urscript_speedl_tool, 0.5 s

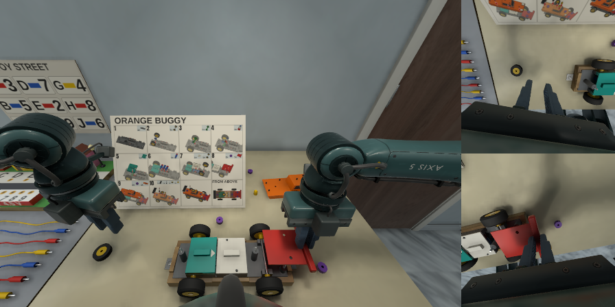R 160 347 164, 1 99 -15, 100 -1 0, 11. L -259 314 182, 1 100 0, 98 0 -22, 25. Base. Head 0 35. Camera 442, 0 57 82, 100 0 0

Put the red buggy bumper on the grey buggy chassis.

speedl(in_tool([-0.004, -0.012, 0.013, 0.00, 0.01, -0.01]), a=5) # right
rq_move(255) # right
speedl(in_tool([0.000, 0.000, 0.000, 0.00, 0.00, 0.00]), a=5) # left
rq_move(197) # left
set_base([0.000, 0.000, 0.000])
set_head([0.00, 0.00])
